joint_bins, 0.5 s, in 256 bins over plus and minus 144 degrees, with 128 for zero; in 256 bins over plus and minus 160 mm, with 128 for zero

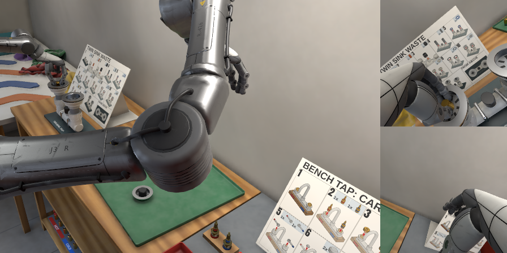R joints 89 54 -48 89 -111 94 -131, 667 -141 489, 0 0 -100, 100 0 0, 104, tips 9 -10 133, 25 112 135, 7 113 135, -11 113 131. L joints -39 80 27 100 80 -45 6, 404 746 191, -1 0 -100, -98 -18 1, 10, tips 16 -36 134, 26 -62 135, 7 -63 136, -11 -45 62. Torso joints 846. Base. Camera 239 -785 843, 42 75 -51, 88 -46 5

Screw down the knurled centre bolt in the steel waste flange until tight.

128 128 128 128 128 128 128 255 128 128 128 128 128 128 128 128 128 128 128 128 153 128 119 104 152 97 68 0 128 128 128 128 128 128 128 128 128 128 126 127 128 128 128 128
